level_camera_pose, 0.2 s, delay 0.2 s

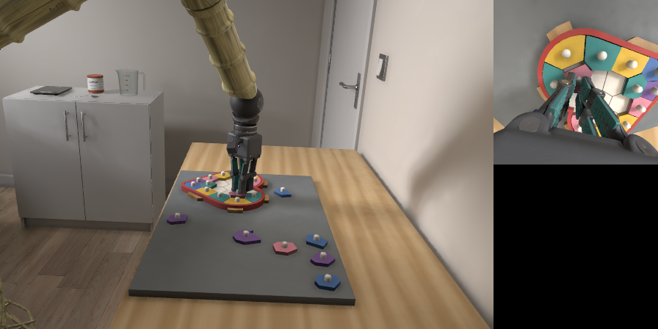R 8 453 1124, -1 100 0, -73 0 68, 12. Base. Camera 1310, 1 33 94, 100 -4 0
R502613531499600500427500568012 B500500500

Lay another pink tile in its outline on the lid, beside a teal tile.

R502615530499600500427500568022
